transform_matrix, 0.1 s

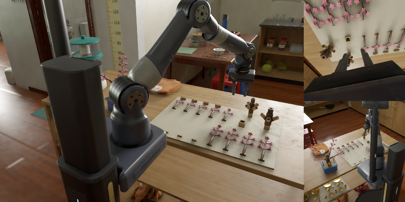R 580 -273 953, 17 1 -99, -14 99 -2, 42. Base. Camera -543 -474 1449, 76 48 -44, 52 -85 -3
matrix: -0.975 -0.142 0.170 0.580 -0.143 0.990 0.005 -0.273 -0.169 -0.019 -0.985 0.953; gripper: 0.042
base: 0.000 0.000 0.000

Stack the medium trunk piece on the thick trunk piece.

matrix: -0.973 -0.090 0.211 0.597 -0.091 0.996 0.005 -0.334 -0.210 -0.014 -0.977 0.943
